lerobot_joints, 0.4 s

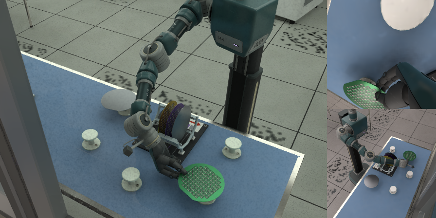R joints 70 -4 -81 35 -65 67 -81, 600 235 58, -29 95 -15, 4 -14 -99, 0, tips 15 39 124, 24 52 125, 6 51 125, -10 40 65, -21 39 59. Torso joints 739. Base. Camera 1197 742 981, -54 -55 -64, -71 70 0
{"j1.pos": 70.1, "j2.pos": -3.9, "j3.pos": -81.2, "j4.pos": 35.0, "j5.pos": -64.8, "j6.pos": 66.9, "j7.pos": -81.5, "grip.pos": 0, "thumb_x.pos": 15.2, "thumb_y.pos": 39.0, "thumb_z.pos": 124.0, "index_x.pos": 23.6, "index_y.pos": 52.5, "index_z.pos": 124.9, "middle_x.pos": 6.4, "middle_y.pos": 51.3, "middle_z.pos": 125.4, "ring_x.pos": -9.7, "ring_y.pos": 40.2, "ring_z.pos": 64.9, "little_x.pos": -21.1, "little_y.pos": 39.4, "little_z.pos": 58.6, "t1.pos": 738.7, "forward.pos": 0.0, "left.pos": 0.0, "turn_left.pos": 0.0}

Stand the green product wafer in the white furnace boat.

{"j1.pos": 76.2, "j2.pos": 1.4, "j3.pos": -82.6, "j4.pos": 47.7, "j5.pos": -66.7, "j6.pos": 66.8, "j7.pos": -70.0, "grip.pos": 0, "thumb_x.pos": 16.3, "thumb_y.pos": 53.9, "thumb_z.pos": 118.6, "index_x.pos": 21.2, "index_y.pos": 44.5, "index_z.pos": 121.8, "middle_x.pos": 5.1, "middle_y.pos": 42.0, "middle_z.pos": 121.0, "ring_x.pos": -9.7, "ring_y.pos": 40.1, "ring_z.pos": 60.6, "little_x.pos": -20.2, "little_y.pos": 40.4, "little_z.pos": 55.1, "t1.pos": 738.8, "forward.pos": 0.0, "left.pos": -0.1, "turn_left.pos": 0.0}
